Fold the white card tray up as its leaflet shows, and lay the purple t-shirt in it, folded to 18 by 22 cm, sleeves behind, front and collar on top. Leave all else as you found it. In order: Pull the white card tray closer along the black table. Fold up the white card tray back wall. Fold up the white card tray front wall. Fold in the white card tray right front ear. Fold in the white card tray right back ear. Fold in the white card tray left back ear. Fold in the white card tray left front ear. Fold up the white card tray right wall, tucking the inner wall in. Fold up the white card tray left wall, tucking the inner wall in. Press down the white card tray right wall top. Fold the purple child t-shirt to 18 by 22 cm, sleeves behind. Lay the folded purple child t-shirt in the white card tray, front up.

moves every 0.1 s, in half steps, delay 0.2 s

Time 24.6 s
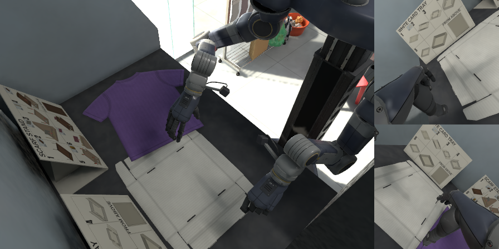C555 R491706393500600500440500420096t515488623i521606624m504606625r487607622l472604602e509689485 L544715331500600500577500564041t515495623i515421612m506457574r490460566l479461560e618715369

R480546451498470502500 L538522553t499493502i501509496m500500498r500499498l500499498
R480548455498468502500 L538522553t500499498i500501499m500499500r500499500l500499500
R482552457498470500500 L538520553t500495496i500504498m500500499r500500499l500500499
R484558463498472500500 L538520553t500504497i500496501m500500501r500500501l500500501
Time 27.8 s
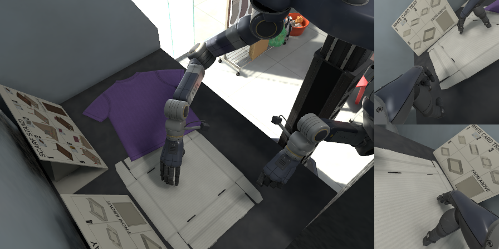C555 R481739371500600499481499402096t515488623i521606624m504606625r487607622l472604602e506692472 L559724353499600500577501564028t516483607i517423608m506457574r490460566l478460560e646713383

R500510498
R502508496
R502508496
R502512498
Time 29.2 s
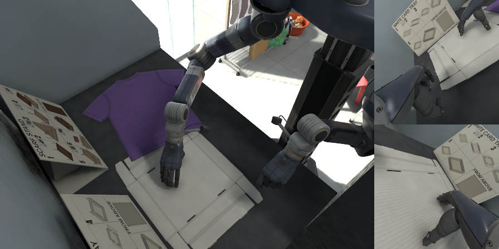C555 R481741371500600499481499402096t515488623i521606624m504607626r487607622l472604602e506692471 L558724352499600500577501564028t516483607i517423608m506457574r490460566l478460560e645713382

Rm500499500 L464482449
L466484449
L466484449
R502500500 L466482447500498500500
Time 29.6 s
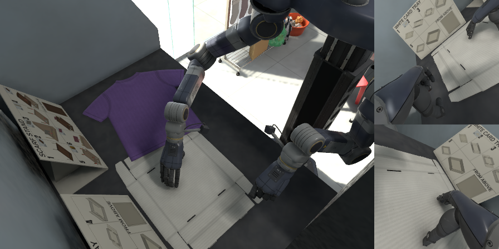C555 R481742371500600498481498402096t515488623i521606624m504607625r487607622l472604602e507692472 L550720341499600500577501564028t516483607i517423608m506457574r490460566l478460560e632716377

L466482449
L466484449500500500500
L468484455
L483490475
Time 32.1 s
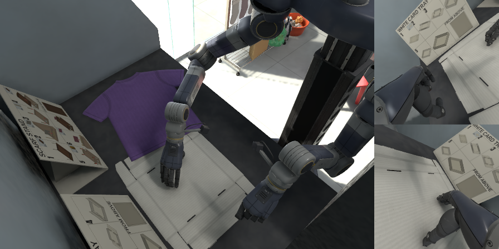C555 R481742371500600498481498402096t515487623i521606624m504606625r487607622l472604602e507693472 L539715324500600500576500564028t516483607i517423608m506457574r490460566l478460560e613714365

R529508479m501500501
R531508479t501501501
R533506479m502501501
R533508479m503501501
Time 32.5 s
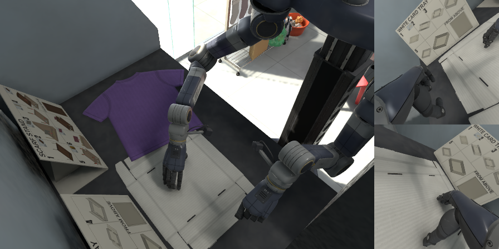C555 R484742368499600497481497402096t514487623i521606624m502605625r487607622l472604602e507693470 L539715325500600500576500564028t516483607i517423608m506457574r490460566l478460560e613714365

R533508479t502502501
R533508481m503500501
R533508481m503500501
R533508483m503499501
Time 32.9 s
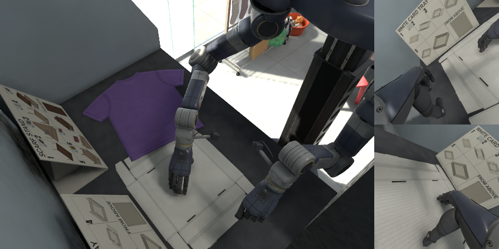C555 R489742363499600497480497402096t514487623i521606624m503606625r487607622l472604602e508695467 L539715325500600500576500564028t516483607i517423608m506457574r490460566l478460560e613714365

R535506485m503499501
R535506487
R536508491m503498500
R538508494
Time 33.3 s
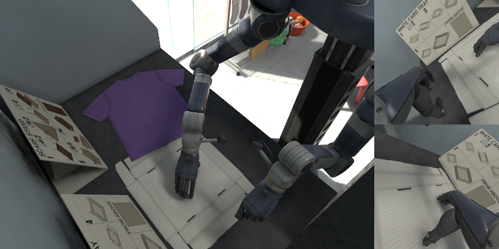C555 R495742360499600497480497402096t515488623i521606624m504608626r487607622l472604602e509696464 L539715324500600500576500564028t516483607i517423608m506457574r490460566l478460560e613714365

R538506498m503497500
R538506502t503501501m502496501
R540506502m501496501
R538508502
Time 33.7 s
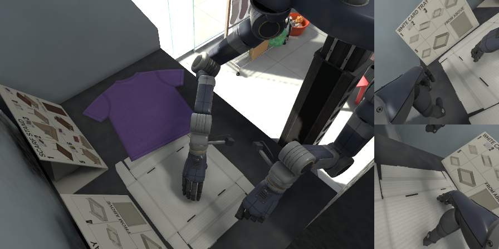C555 R502742358499600498481498402096t514488623i521606624m505608625r487607622l472604602e511699463 L539715324500600500576500564028t516483607i517423608m506457574r490460566l478460560e613714365

R538508502m500496501
R538508504t503500500
R540508504t504500500m501495501
R538508502
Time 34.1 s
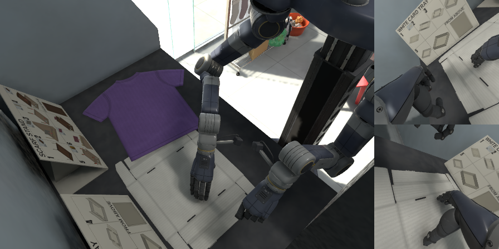C555 R508742358499600498481498402096t514489623i521606624m505608625r487607622l472604602e513700463 L539715324500600500576500564028t516483607i517423608m506457574r490460566l478460560e613714365

R526508503
hold
Rm501495501
hold
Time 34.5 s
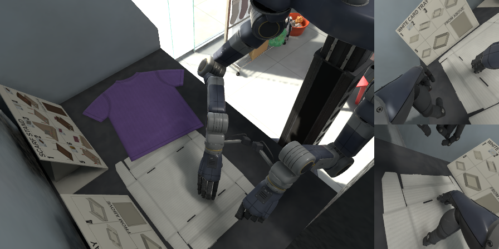C555 R514742359499600498481497402096t515488623i521606624m504607625r487607622l472604602e516702463 L539715324500600500576500564028t516483607i517423608m506457574r490460566l478460560e613714365

Rt504500500m501495502
hold
Rt504501500
hold
Rt502502500
Rt501502500
Rt501502500
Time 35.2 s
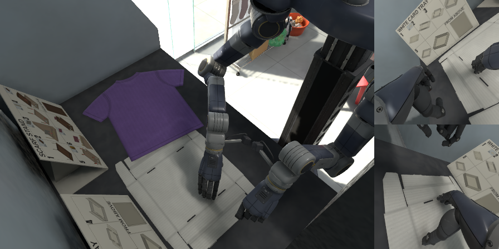C555 R514742359499600497481497402096t518489623i521606624m504606625r487607622l472604602e516702463 L539715324500600500576500564028t516483607i517423608m506457574r490460566l478460560e613714365

Rt500503501m501496501
hold
Rt500504501
hold
Rt499503500
hold
R504508500
Rt498503501
hold
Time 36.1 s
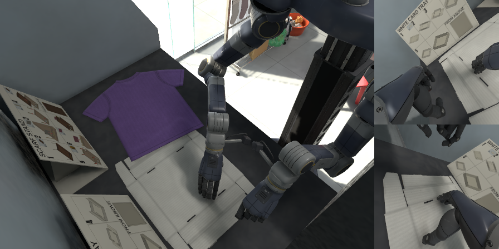C555 R514742359499600497481497402096t517490623i521606624m504607625r487607622l472604602e516702463 L539715324500600500576500564028t516483607i517423608m506457574r490460566l478460560e613714365

Rm502496501
R504508502
hold
Rt498502500
Rm502497501
Rt497501500
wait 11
Rm502498501
hold
hold
hold
hold
hold
hold
hold
Rm502498500
hold
hold
Rm501498501
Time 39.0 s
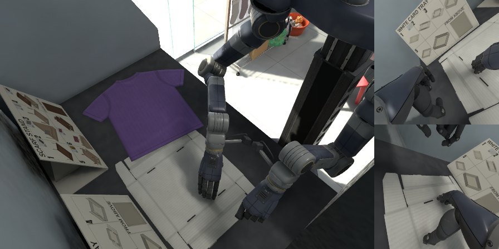C555 R514742359499600498480498402096t516491623i521606624m504606625r487607622l472604602e516702463 L539715324500600500576500564028t516483607i517423608m506457574r490460566l478460560e613714365

R504502504
R510480512502500500500
R519460519502504500500t499501500
R525456531502516500500t501497500m499501500
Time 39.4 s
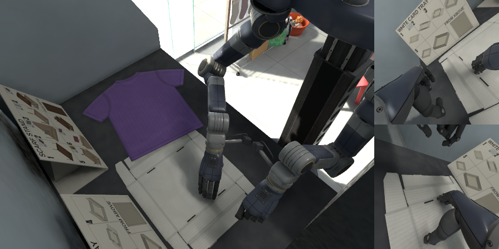C555 R515741359500600499480498402096t514491623i521606624m505606625r487607622l472604602e516702463 L539715324500600500576500564028t516483607i517423608m506457574r490460566l478460560e613714365

R534466543502526500500e533518517
R540476548502528500500t501497500e545522524
R542482552502528500500e553522526
R544484556502530500500e549520526 L502500500
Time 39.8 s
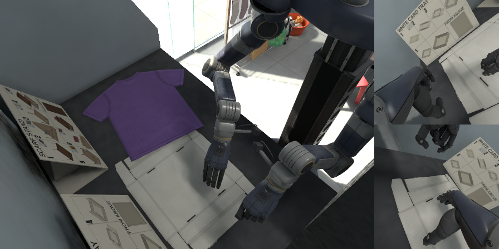C555 R521733367500600499467499406096t514489623i521606624m504606626r487607622l472604602e520705466 L539715324500600500576500564028t516483607i517423608m506457574r490460566l478460560e613714365

R544484556502530500500e535512525
R542484556502530498500
R544486556502530498500
R544486556502530500500
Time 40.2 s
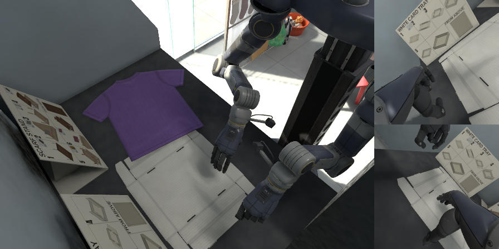C555 R530729379500600500447500415096t515488623i521606624m504606626r487607622l472604602e531709472 L539715324500600500576500564028t516483607i517423608m506457574r490460566l478460560e613714365

R540486550502526500500
R523492531502514500500
R508498510502504500500
hold
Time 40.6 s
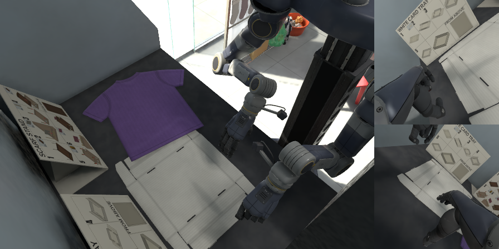C555 R538726390501600500430500428096t515488623i521606624m504606626r487607622l472604602e531707476 L539715324500600500576500564028t516483607i517423608m506457574r490460566l478460560e613714365

hold
hold
hold
R504502502
hold
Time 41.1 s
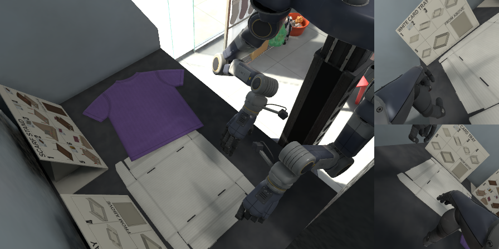C555 R539726390501600501430501429096t515488623i521606624m504606626r487607622l472604602e531708475 L539715324500600500576500564028t516483607i517423608m506457574r490460566l478460560e613714365

R502500502
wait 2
B500498500
B500489500
B500475500
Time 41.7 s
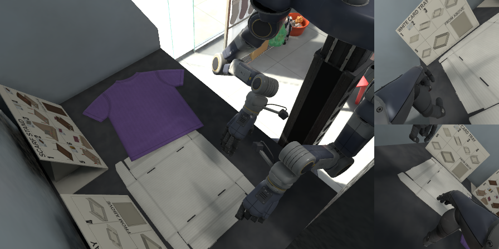C555 R539727391501600501430501429096t515488623i521606624m504606626r487607622l472604602e531707476 L539715324500600500576500564028t516483607i517423608m506457574r490460566l478460560e613714365

B500461500
R494500510 B500454500
B500456500
B500466500
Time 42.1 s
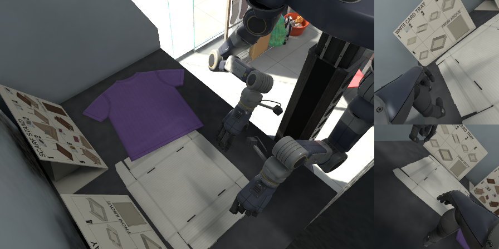C555 R533727397500600501430501429096t515488623i521606624m504606626r487607622l472604602e524707483 L533715331499600501576500565028t516483607i517423608m506457574r490460566l478460560e606714372

B500482501
hold
hold
hold
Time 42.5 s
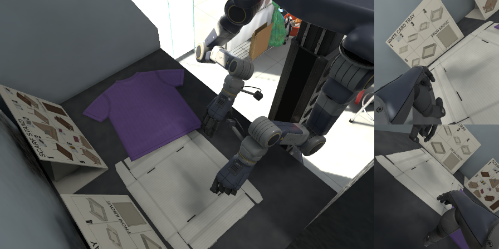C555 R522727411501600500430501429096t515488623i521606624m504606626r487607622l472604602e514708495 L522715345500600499576500565028t516483607i517423608m506457574r490460566l478460560e597714384

hold
hold
hold
hold
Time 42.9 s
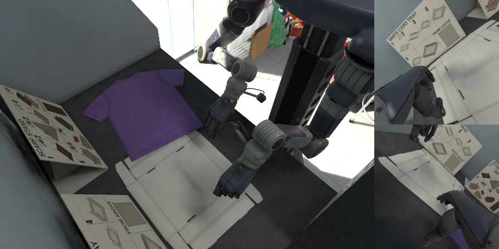C555 R524727409500600501430501428096t515488623i521606624m504606626r487607622l472604602e515707494 L524715342500600500576500565028t516483607i517423608m506457574r490460566l478460560e597714384

hold
hold
hold
Lt501501501i499497501m500500501
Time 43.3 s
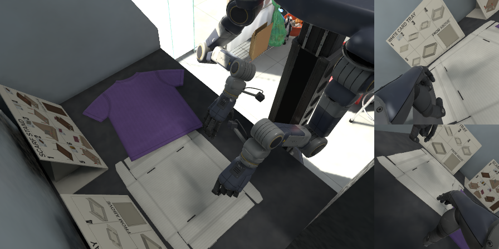C555 R523727410501600501430501428096t515488623i521606624m504606626r487607622l472604602e515707495 L523715343500600500576500565028t516483607i517423608m506457574r490460566l478460560e597714384

Lt502511509i499486505m499495514r500499505l501501501
Lt502527512i501465505m498470536r498488532l501500519
Lt500540505i504456499m498440537r496452548l496476542
Lt496541490i505468494m499429518r495424533l490436536
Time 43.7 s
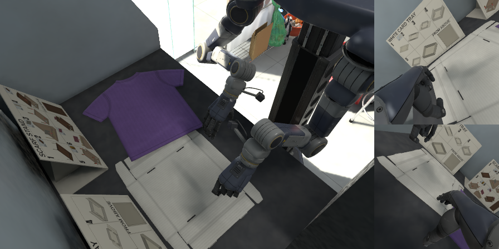C555 R523727410501600501430501428096t515488623i521606624m504606626r487607622l472604602e515707494 L523715343500600500576500565034t517486610i516418610m506456579r490460568l479461560e597714384

Li504483494m500443497r498432507l488419503
Lt498514490i502493497m500473492r502457490
Lm500489495r502480491l501478485
Ll502493492
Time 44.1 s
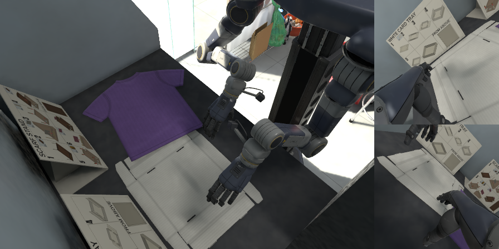C555 R523727410501600501430501428096t515488623i521606624m504606626r487607622l472604602e515707494 L523715343500600500576500565096t513529613i520373608m504381613r485389614l469400603e597714384

L488512506l502496495
L465530513
L451542516
L447546518498500502500
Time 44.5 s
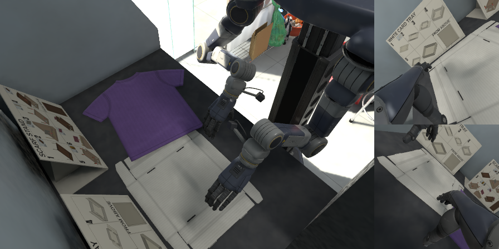C555 R523727409501600501430501428096t515488623i521606624m504606626r487607622l472604602e515707494 L522716344500600500576500565096t515537606i521370607m504370608r487369605l470377586e597714384

L449546518
L451544518498500502500
L453546516
L457550514
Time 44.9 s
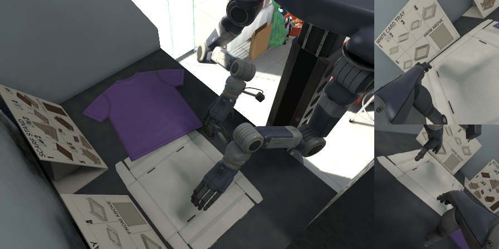C555 R523727410501600501430501428096t515488623i521606624m504606626r487607622l472604602e515707494 L510726347500600500576500565096t515537606i521370607m504370608r487369605l469375583e596714384

L462554512
L466558511
L478544507
L494518502
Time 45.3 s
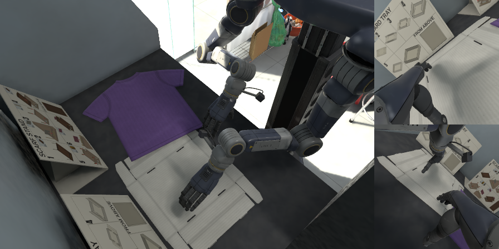C555 R523727410501600501430501428096t515488623i521606624m504606626r487607622l472604602e515707494 L500738350500600499576501565096t515537606i521370607m504370608r487369605l469375583e593713384

hold
hold
L502498500
hold
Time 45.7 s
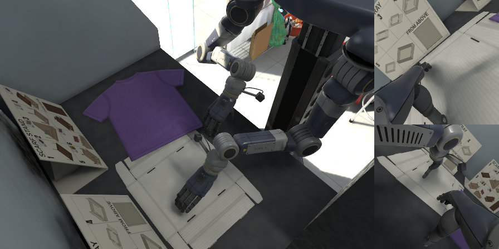C555 R523727410501600501430501428096t515488623i521606624m504606626r487607622l472604602e515707494 L497744351499600499576501565096t515537606i521370607m504370608r487369605l469375583e592713384

hold
L500498500
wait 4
L502502500
L502506500
L502506500
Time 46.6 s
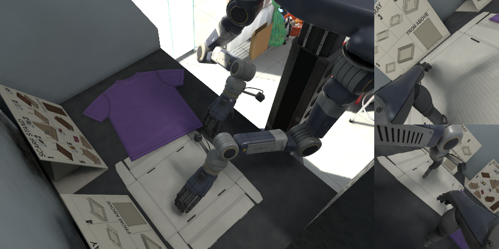C555 R523727410501600501430501428096t515488623i521606624m504606626r487607622l472604602e515707494 L497744351499600499576501565096t515537606i521370607m504370608r487369605l469375583e592713384

L502506500
hold
L502502502
hold
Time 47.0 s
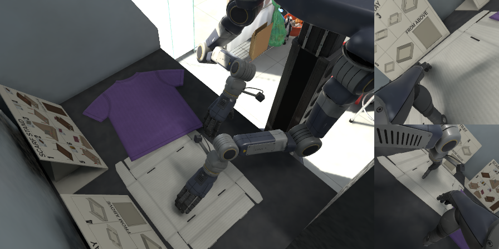C555 R523727410501600501430501428096t515488623i521606624m504606626r487607622l472604602e515707494 L497745351499600499576501565096t515537606i521370607m504370608r487369605l469375583e593713384

hold
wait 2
L502502500
hold
L502502500
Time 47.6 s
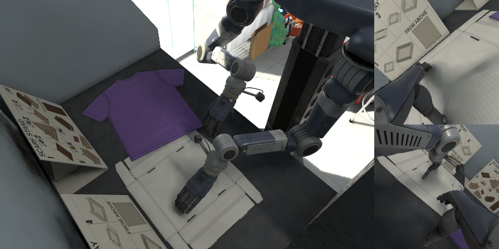C555 R523727410501600501430501428096t515488623i521606624m504606626r487607622l472604602e515707494 L497746351499600499576501565096t515537606i521370607m504370608r487369605l469375583e593713384

L500502500
L502504500t501499500
hold
L502504500
L502504500500500500500
Lt500499501
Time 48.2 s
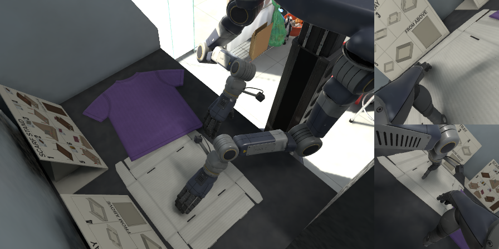C555 R523727410501600501430501428096t515488623i521606624m504606626r487607622l472604602e515707494 L497746351499600499576502565096t515537605i521370607m504370608r487369605l469375583e593713384

L502504502
Lt500499502
hold
Lm500500501
hold
L506506496t501499501
L514506489
L519504485
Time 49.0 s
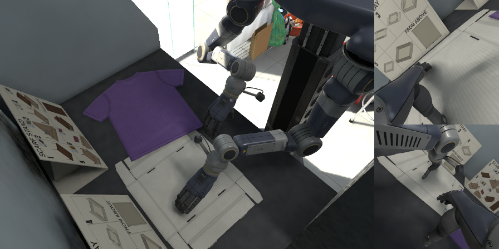C555 R523727410501600501430501428096t515488623i521606624m504606626r487607622l472604602e515707494 L497746351499600499576502565096t515537606i521370607m504369608r487369605l469375583e593713384

L523504485t497498501
L523506485m499502501
L523506485t496498501
L523506485
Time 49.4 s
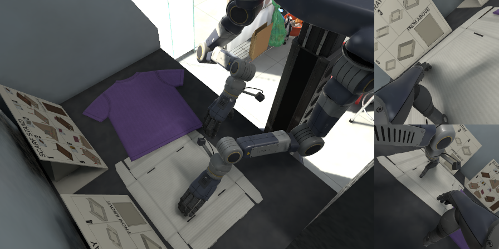C555 R523727410501600501430501428096t515488623i521606624m504606626r487607622l472604602e515707494 L500746348499600499576502565096t517537606i521370607m505368608r487369605l469375583e595714385

L523506485
L520506487t497498502m499502501
hold
Lt496498502m499503501
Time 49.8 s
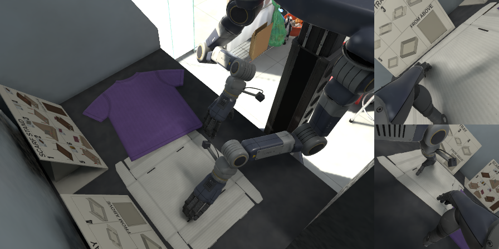C555 R523727410501600501430501428096t515488623i521606624m504606626r487607622l472604602e515707494 L504746345498600499576502565096t516537606i521370607m504369608r487369605l469375583e597714385

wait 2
L504506494
L501504486498502502500
L497502480t496498501
L495502478496500504500
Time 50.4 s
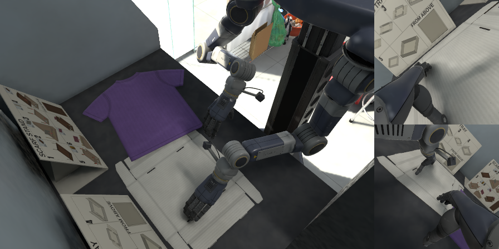C555 R523727410501600501430501428096t515488623i521606624m504606626r487607622l472604602e515707494 L504746344499600499576502565096t516537606i521370607m504370608r487369605l469375583e598715385

L493502480t496498502m499500500
L495500480496502504500m500498499
L495500480496502504500t498497502
L493502480496500504500
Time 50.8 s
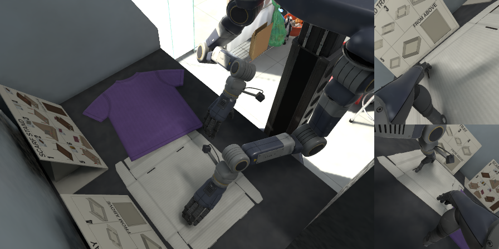C555 R523727410501600501430501428096t515488623i521606624m504606626r487607622l472604602e515707494 L503746340497600497576504565096t514537605i521370607m503372609r487369605l469375583e596714384

L497502480496500504500
L505500484t499497503
L514500487
L520502489t499497503
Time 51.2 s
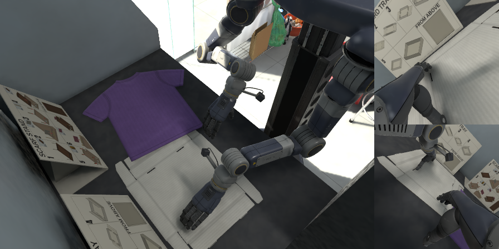C555 R523727410501600501430501428096t515488623i521606624m504606626r487607622l472604602e515707494 L502745336495600496576506565096t513537605i521370607m503370608r487369605l469375584e595714383

L524504491498502502500
L524504491498502502500
L524504491
L524504491
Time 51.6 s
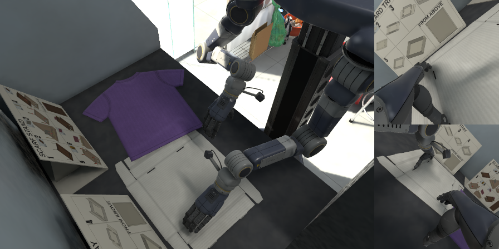C555 R523727410501600501430501428096t515488623i521606624m504606626r487607622l472604602e515707494 L505745334495600495576507565096t516536606i521370607m503370608r487369605l469375584e597714384

L524504491
L524504493t496498501
L520504495
Lt496498501
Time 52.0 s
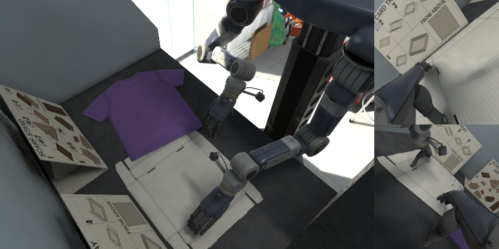C555 R523727410501600501430501428096t515488623i521606624m504606626r487607622l472604602e515707494 L509745332495600495576507565096t516536607i521370607m503370608r487369605l469375584e599715385

L506504498t496499501
hold
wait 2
Ri501500500r500489501l500498501 Lt496499501
Ri502500500m501501500r500458494l502476507
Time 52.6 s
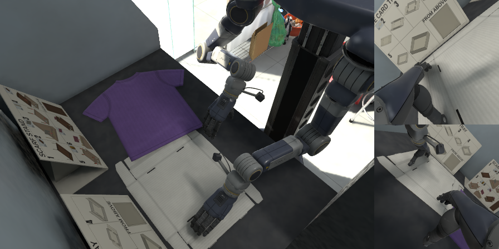C555 R523727410501600501430501428096t515488623i521606624m504606626r487607622l472604602e515707494 L511745332495600496576507565096t515536606i521370607m503370608r487369605l469375584e601715386

Ri502500500m502501500r502437467l506446496
Rr503451448l507440468
Rl505464455
Rl501491466 Lt496499500
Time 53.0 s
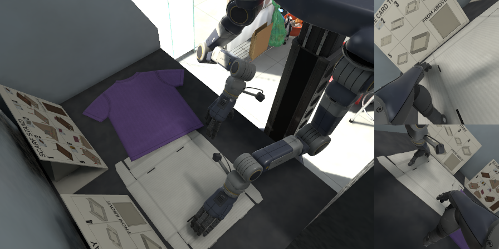C555 R523727410501600501430501428096t515488623i523605624m506606626r489548601l476560605e515707494 L511745332495600495576507565096t515536607i521370607m503370608r487369605l469375584e601715386

Rl500501485
Rr500501495
R480498495500508500500l500500497 L508498500
R445496482502518500500 L512488502t498499501
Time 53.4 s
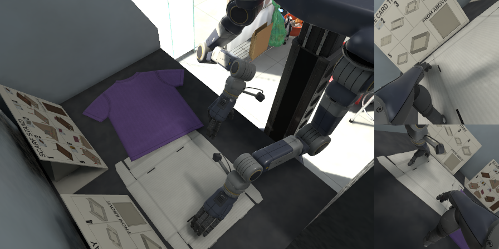C555 R523727410501600501430501428096t515488623i523606624m506607626r490539570l479539562e515707494 L511745332495600495576507565096t514536606i521370607m503370608r487369605l469375584e601715386

R429494477502524500500 L512482504
R431494479502524500500 L510482504t502500500
R437494480502522500500 L510484504t503501500
R447498486502518500500e540514456 L510486504
